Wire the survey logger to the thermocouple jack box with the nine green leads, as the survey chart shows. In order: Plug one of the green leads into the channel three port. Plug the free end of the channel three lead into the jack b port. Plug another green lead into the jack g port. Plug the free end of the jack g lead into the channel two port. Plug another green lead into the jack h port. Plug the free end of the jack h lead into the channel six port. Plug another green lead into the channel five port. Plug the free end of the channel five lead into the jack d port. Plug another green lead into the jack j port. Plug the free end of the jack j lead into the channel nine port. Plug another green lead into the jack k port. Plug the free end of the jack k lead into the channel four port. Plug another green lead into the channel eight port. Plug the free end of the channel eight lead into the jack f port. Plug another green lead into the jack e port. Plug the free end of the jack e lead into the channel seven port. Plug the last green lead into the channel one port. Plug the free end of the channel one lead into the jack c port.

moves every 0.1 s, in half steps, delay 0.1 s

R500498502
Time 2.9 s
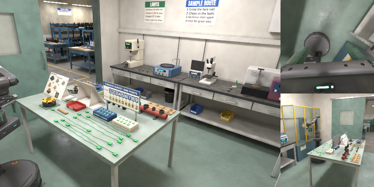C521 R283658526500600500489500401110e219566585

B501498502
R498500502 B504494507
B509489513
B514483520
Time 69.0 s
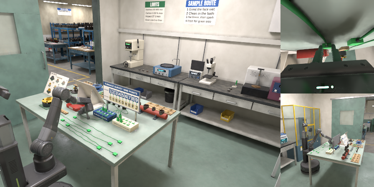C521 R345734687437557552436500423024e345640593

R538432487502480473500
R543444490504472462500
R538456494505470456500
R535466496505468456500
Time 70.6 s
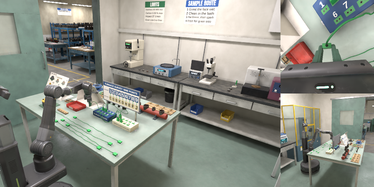C521 R377704683500595532539529413024e335632584

R543488498505470456500
R546494498505470456500
R549502498506468455500
R546524501506472461500
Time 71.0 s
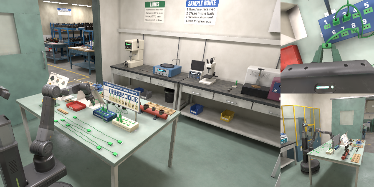C521 R387702683521590538566515426024e333631580

R537550502506478471500
R525562504504488482500
R512554503501496492500
R503534500
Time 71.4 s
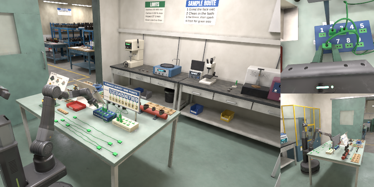C521 R395711684534583545579501439024e334631581

R499514498
R500502497
hold
hold
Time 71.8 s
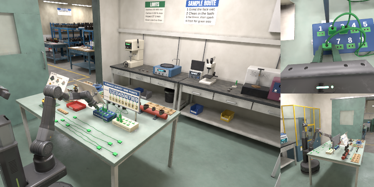C521 R395716685535582545579500439024e335632583

hold
R498500497
R498506497
R499512498
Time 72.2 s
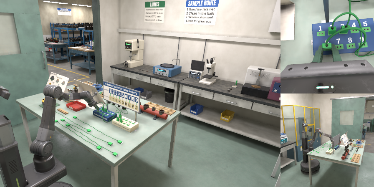C521 R395716684535582545579500439024e335632583

R499516498
R499518498
R499522498
R499526498
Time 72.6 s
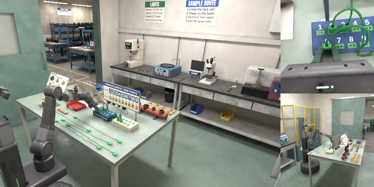C521 R395719684535582545579500439024e335632584

R499528498
hold
hold
R500506497
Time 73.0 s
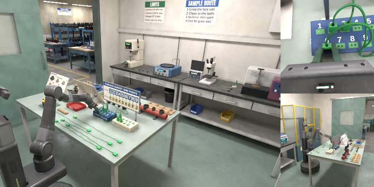C521 R395721684536581546579500439024e335633585

R500496497
hold
R499494498
hold
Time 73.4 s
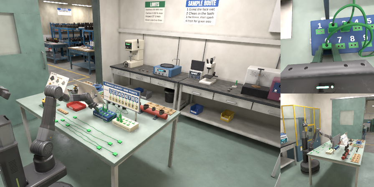C521 R395721685535582545579500439024e335633585

hold
R499496498500500500510
hold
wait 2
R499498496
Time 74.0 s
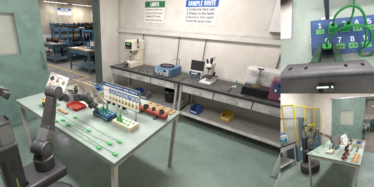C521 R395721685535582545579500439034e335633585

hold
R497482492
R488452484
R480420473501502504500
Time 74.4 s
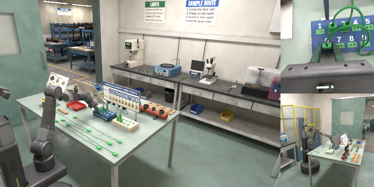C521 R395718684535583545579500439034e335632584

R474398465500508513500
R469396466498518524500
R463412468495526536500
R461430472492530543500
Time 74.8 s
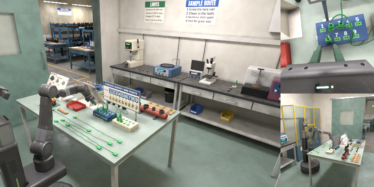C521 R388698677528587541573509432034e331628573

R460442473494532545500
R452452473495532546500
R446460475493532548500
R442470476492534546500
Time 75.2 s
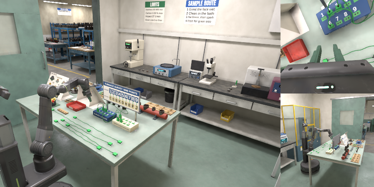C521 R379686671506594534549526417034e331627571

R438480477492534546500
R433492478493532548500
R433502480493532548500
R436512481493532548500
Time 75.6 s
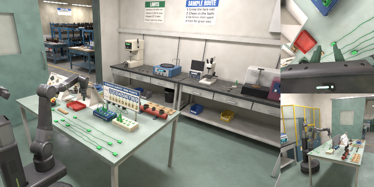C521 R365683667482594530518533407034e331626568

R437524482493532548500
R445538486495534546500
R454550489495534546500
R466556491495532546500
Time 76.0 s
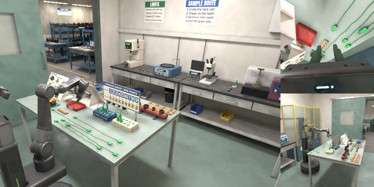C521 R353689664459585534483529406034e330625565

R474562495494532545500
R482568496494532545500
R486574498494532545500
R492580499494530542500
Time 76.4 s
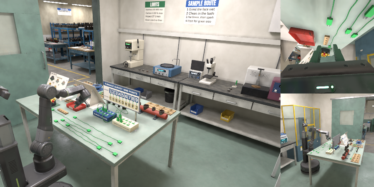C521 R348703663442570542454514412034e333626566

R493590500495524534500
R496588501497516522500
R496574501
R497548500501502502500
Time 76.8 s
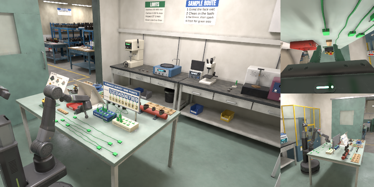C521 R346722664435558550439500421034e340629574

R499520498
R500504497500500500500
hold
R499498498
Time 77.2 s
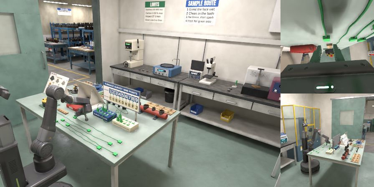C521 R346726664435557550439500421034e342631577

R490508507
R474526522
R466538528
R470538523
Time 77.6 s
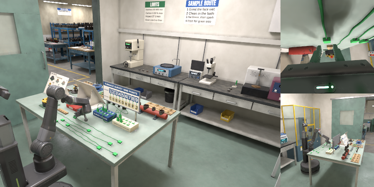C521 R343730667435557550439500421034e342632579

R481524512
R492510503
hold
hold
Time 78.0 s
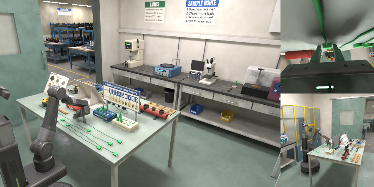C521 R339735670435557550439500421034e342634584

R499498498
R499498498500500500466
hold
hold
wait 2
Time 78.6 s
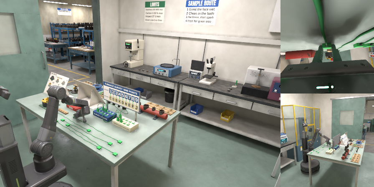C521 R339735670435557550439500421024e342634584

hold
R504484495
R512456489
R532432479502496493500
R553420468502488483500
R567428460504480472500
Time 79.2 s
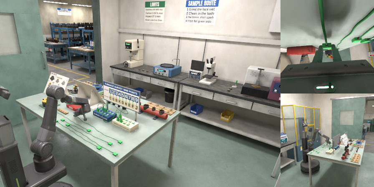C521 R343727668436558550440501420024e341631579

R572444459505474464500
R570460463504470459500
R569470466505468456500
R568474471505468456500
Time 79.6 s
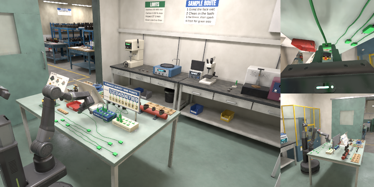C521 R358714659443572541457517411024e339628570

R570476477505470456500
R572476483506470455500
R576476491506468455500
R574476499505468456500
